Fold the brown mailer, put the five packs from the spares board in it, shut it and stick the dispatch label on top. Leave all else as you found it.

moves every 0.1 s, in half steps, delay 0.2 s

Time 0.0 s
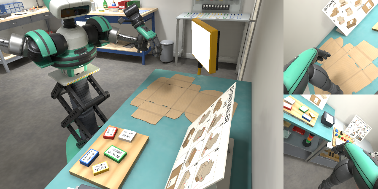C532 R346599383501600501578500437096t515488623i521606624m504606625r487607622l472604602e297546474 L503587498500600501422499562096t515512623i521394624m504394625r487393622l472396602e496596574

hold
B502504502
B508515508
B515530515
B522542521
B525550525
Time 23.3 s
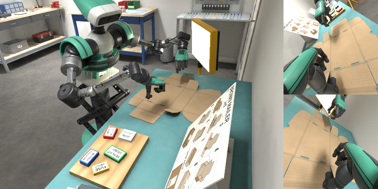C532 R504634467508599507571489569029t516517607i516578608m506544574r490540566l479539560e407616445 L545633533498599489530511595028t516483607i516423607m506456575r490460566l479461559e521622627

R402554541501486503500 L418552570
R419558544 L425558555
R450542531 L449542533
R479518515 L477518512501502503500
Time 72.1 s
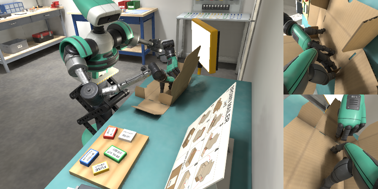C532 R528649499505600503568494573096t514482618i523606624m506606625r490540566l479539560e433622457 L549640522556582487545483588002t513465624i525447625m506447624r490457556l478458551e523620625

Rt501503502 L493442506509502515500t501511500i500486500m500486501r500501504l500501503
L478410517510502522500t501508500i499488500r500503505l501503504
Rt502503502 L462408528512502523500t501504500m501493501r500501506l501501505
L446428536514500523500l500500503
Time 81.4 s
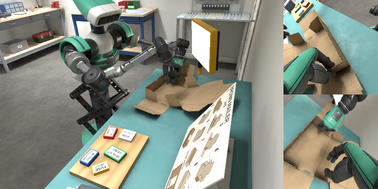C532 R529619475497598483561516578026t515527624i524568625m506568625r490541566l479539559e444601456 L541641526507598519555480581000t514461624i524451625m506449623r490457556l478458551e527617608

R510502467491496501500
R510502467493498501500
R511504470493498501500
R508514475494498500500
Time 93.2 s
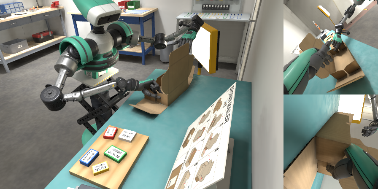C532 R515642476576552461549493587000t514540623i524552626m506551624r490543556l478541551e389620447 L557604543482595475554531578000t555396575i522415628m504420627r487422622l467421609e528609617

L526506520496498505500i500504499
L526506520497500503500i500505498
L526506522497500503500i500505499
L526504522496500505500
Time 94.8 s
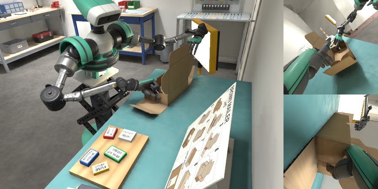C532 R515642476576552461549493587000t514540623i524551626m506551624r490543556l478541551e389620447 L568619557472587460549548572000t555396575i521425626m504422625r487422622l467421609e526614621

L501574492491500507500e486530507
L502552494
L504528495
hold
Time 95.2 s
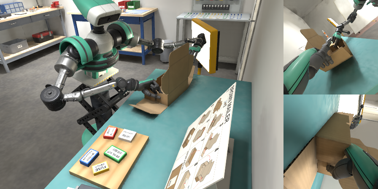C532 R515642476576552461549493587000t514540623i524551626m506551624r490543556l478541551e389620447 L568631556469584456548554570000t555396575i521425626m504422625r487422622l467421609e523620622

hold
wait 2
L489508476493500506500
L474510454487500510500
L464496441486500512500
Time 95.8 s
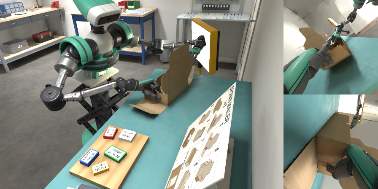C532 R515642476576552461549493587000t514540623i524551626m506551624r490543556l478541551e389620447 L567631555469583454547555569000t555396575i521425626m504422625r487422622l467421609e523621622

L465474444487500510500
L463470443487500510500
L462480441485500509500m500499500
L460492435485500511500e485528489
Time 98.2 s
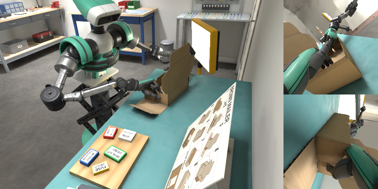C532 R515642476576552461549493587000t514540623i524551626m506551624r490543556l478541551e389620447 L541638521473589462551546572000t555396575i521431626m503431627r487432622l465437609e519631615

Li500504500m500514497r501514497l503510498
Li500503500m500514496r502514496l503511498
Lm501515494r502515495l503511497
Lm501514493r503515493l504511497
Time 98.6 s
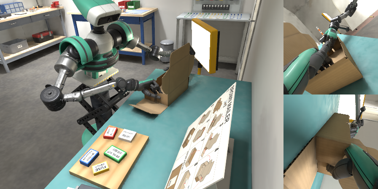C532 R515642476576552461549493587000t514540623i524551626m506551624r490543556l478541551e389620447 L540638520473589462552546572000t555396575i521436626m503442625r487444621l467448607e519631615

Lm501510495r503515492l504508496
Lr502515491l503504497
Ll501500499
Lr499510494l498494501
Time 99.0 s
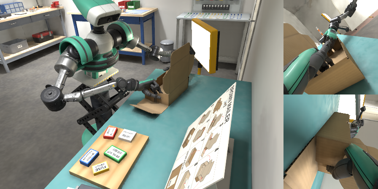C532 R516642476576552461549493587000t514540623i523551626m507551624r490543556l478541551e390620447 L540638520473589463552546572000t555396575i521437626m504451621r491453617l470455605e519631614

Lr499506496l496490503
Lr499503497l496491503
L508504501r498500499l498498501
L505508498r498497500l500503500
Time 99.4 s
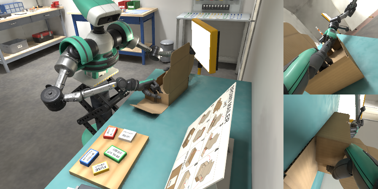C532 R516642476576552461549493587000t514540623i523551626m506551624r490543556l478541551e390620447 L540639521473589463552546572000t555396575i521437626m504452621r489453617l467446607e519631615

L504514495r497496502l501504499
L503518493r498495503
L501524492r500497502
L498532488503500497500r502501500
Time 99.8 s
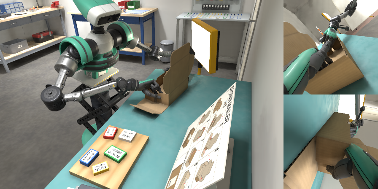C532 R516642476576552461549493587000t514540623i523551626m506551624r490543556l478541551e390620447 L540640520473589462551546572000t555396575i521437626m504452620r486448619l467449607e518632615

L501534492509500493500
L505532498517500490500e507488503
L509526504521500487500
L510526507521500485500r500501500
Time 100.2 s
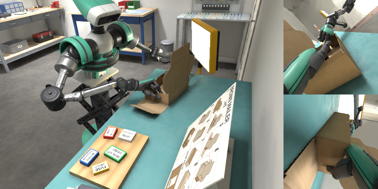C532 R516642476576552461549493587000t514540623i523551626m506551624r490543556l478541551e390620447 L540645519477592467553540574000t555396575i521437626m504451621r488449619l467449607e518632614

L510526507518498488500
hold
Lr501501499
Lt501500500
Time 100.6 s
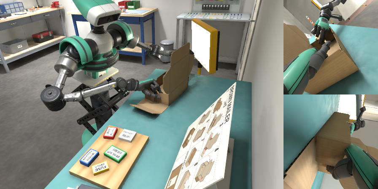C532 R516642476576552461549493587000t514540623i523551626m506551624r490543556l478541551e390620447 L541647521485596478556527578000t555396575i521437626m504451621r488450619l467449607e520629614

Lr501502498
Li500507499m502514489r501509493l504507496
Li499518493m501515488r501515490l505511494
Li499518493m501514490r501513492l504510494
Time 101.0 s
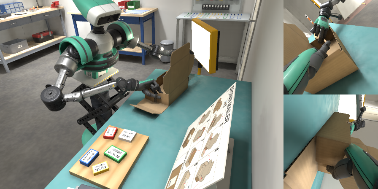C532 R516642476576552461549493587000t514540623i523551626m506551624r490543556l478541551e390620447 L541647521485596478556527578000t555396574i521438626m504452620r489451617l468450606e520629614

Li499513494m501509493r501508495l505511492
Li500508494r500504497l505511491
Lt501501501m500507494r501503498l505510491
L509516504500498500500i500504496m500507494l505509492
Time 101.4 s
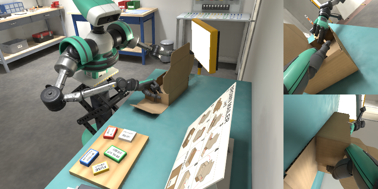C532 R516642476576552461549493587000t514540623i523551626m507551624r490543556l478541551e390620447 L540647520484596478556527578000t556396574i520458618m505459615r489459613l472459601e520629614

Li499504495m500507494l504508493
L511514505
hold
hold
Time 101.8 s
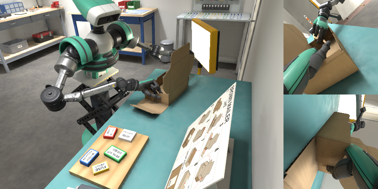C532 R516642476576552461549493587000t514540623i523551626m506551624r490543556l478541551e390620447 L540647520484596479557526578000t556397575i520461613m505461614r490460612l473461599e521629613

R507526488501500507500 L511516505
R510520487504500510500 L510516502500496500500
R512512488505502513500 L508518501501496498500
R511506489507502514500 L506518500m500505496r500501499
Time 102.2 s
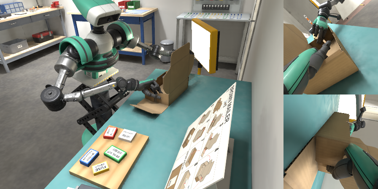C532 R516642476574555463549493587000t514540623i523550626m507551624r490543556l478541551e390619446 L540648520484597480557525578000t556397575i520462611m505464611r490462611l474464597e521629613

L504520500500498500500m500505495l501503497
R508508491 L504524500500498500500m500506493
L504528500t501501500m499506493
L504530502500498500500m499508490l502504496
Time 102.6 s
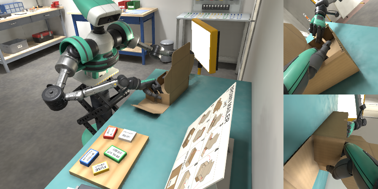C532 R516641475572559464550493587000t514540623i523550626m507552624r490543556l478541551e392619446 L540648520486597481557524579000t556397575i520463611m505466609r490462610l475465595e521629613

R507508494 L504534502t501500500m499508490l502505495
L504538502500500500500
L504540502m499504495
L504540502500500500500
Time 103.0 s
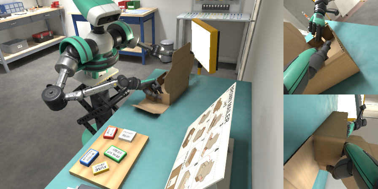C532 R516641475572559464550493587000t514540623i523550626m507552624r490543556l478541551e392619446 L540649520487598483557521580000t557397574i520463611m504472601r490462610l477470590e521628613

L505536504
L505536504
Rt508540475i493478488
hold
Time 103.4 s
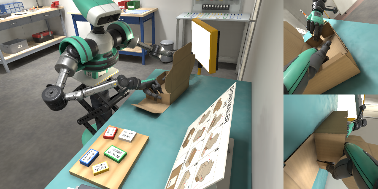C532 R516641475572559464549493587000t514539623i523550626m507552624r490543556l478541551e392619446 L540649520489598485557519580000t557396574i520463611m503474599r490462610l477471590e521628612

hold
L504526502
L504518502496500505500
L504508502497500503500
L504502502
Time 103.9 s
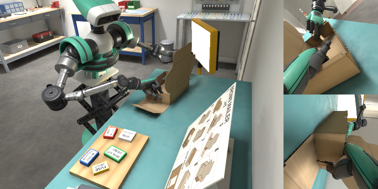C532 R516641475572559464549493587000t514539623i524550625m507552624r490543556l478541551e392619446 L540649520489598486557518580000t557397574i520463611m503474599r490462610l477471590e521628612

L504500502
hold
hold
hold
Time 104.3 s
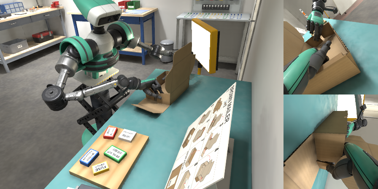C532 R516641475572559464550493587000t514539623i524550625m507552624r490543556l478541551e392619446 L541649520488598485557519580000t557397575i520463611m503474599r490462610l477471590e521628613

Li500503495m503491502r501504494l498495500
hold
Li500503495m502491502r500503494l499496499
Li500502495m500491501r500502494l500500496
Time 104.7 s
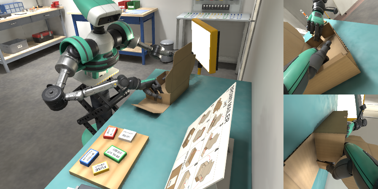C532 R516641475572559464550493587000t514539623i524550625m507552624r490543556l478541551e392619446 L541649520488598484557520580000t557397575i520466607m506466601r491466605l476466590e521628613

Li500502495m499494499r500501494
Li499502495m499501495r500501494l501501495
Li498502494m500505495r500501494l501501495
Li498501494m500505496r500501494l502501495
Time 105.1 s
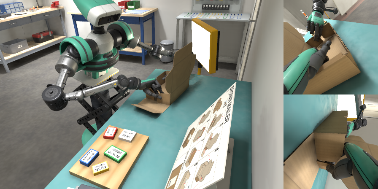C532 R516641475572559464550493587000t514539623i524550625m507552624r490543556l478541551e392619446 L541649520488598484557520580000t557397575i520468601m506460600r491467598l476466586e521628613

Li499501494r501501493
Li500501494m500502500r500501496l501501500
Li502501494m500501500l499500504
hold
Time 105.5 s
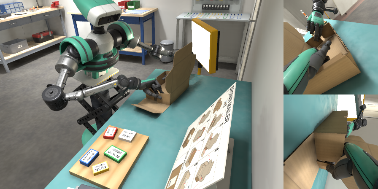C532 R516641475572559464550493587000t514539623i524550625m507552624r490543556l478541551e392619446 L541649520488598484557520580000t557397575i518468595m506465596r491468591l478467581e521628613

hold
L502510501
L502516501497500501500
L502522501
L502528501i499501504r500500502
Rt509541474i493479488 L502532501
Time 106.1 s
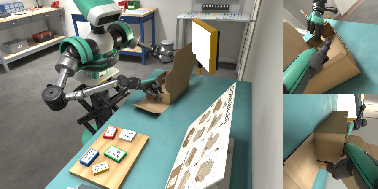C532 R516641475572559464550493587000t514539623i524550625m507552624r490543556l478541551e392619446 L540649520488598484557520580000t557397575i520469591m506466596r490468590l477467585e521628613

L502538501497500503500i498501504
L502542501496500505500i499500502
L502546501i499500499
L504546502i501499496
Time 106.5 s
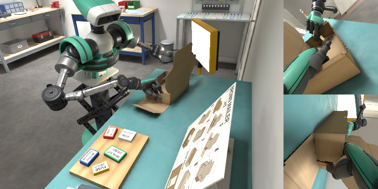C532 R516641475572559464550493587000t514540623i524550625m507552624r490543556l478541551e392619446 L540650519489598484557519580000t557397574i518470595m506466596r490468592l477467585e521628612

L504546502i501500497
Li502500497
Li502500498
hold
